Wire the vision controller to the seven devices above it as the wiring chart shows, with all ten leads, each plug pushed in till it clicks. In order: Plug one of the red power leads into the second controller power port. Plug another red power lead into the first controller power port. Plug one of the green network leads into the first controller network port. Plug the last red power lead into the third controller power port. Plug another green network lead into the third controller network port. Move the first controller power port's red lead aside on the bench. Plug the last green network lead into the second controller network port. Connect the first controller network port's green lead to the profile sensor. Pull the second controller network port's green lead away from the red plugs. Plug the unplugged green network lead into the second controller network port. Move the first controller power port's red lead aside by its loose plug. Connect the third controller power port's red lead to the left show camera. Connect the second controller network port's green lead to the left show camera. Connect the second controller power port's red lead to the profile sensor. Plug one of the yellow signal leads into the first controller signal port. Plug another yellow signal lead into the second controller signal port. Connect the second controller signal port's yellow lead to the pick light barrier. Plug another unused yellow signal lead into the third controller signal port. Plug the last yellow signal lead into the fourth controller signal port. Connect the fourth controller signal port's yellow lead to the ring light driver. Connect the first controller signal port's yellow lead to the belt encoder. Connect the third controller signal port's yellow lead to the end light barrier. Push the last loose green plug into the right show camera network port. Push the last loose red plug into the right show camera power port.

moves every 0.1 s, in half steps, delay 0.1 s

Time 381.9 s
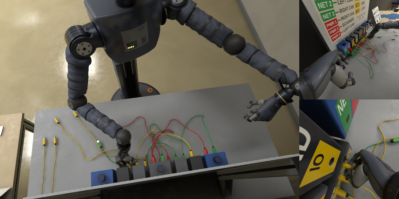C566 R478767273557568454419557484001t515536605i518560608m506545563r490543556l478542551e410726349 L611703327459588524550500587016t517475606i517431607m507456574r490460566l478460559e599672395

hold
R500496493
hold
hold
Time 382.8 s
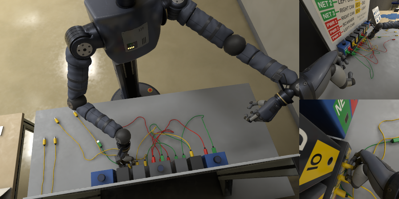C566 R478767273558567454420557483004t517534605i518562607m506543569r490541560l479540554e410726350 L612704326459588524550500587016t517475606i517431607m507456574r490460566l478460559e599672395

Rt500495501i499504500m500500503r500500504l500500502
Rt500499500i500501500m500500503r500500505
Ri500499500r500500505
Rm499501504r500500505l501500501
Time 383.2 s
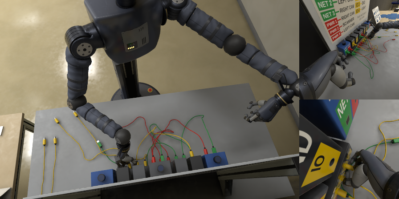C566 R478766272558567453420557483016t517525607i517570608m507543573r490540566l478540558e409726349 L612703326459588524550500587016t517475606i517431607m507456574r490460566l478460559e599672395

R499504498
hold
Rm500501503r499500501l500500501
hold
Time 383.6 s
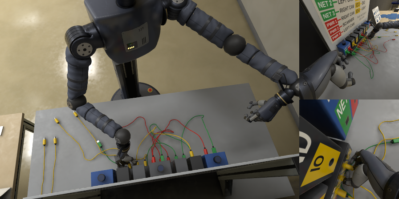C566 R478767272558567453420557483016t517525607i517569607m506543574r490540569l479539559e409726349 L612704326459588524550500587016t517475606i517431607m507456574r490460566l478460559e599672395

R498502497r499500500
R487490499
R474476502500498500500r500500499
R454464509500490500500m500500499r501500498
R439458515501482502500m500500498
